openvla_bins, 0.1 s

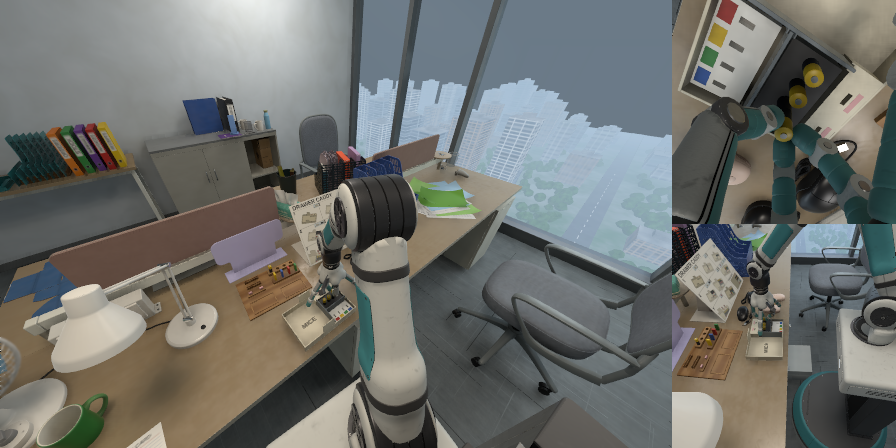R -13 256 870, 2 79 61, -31 -58 75, 11, tips 0 -14 146, 102 -33 138, 8 11 147, -8 11 147, -102 -33 138. Base. Camera 1550, 0 -80 -60

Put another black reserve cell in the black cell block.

128 128 128 128 128 128 0 128 128 128 128 128 128 128 128 128 128 128 128 128 128 128 128 128 128
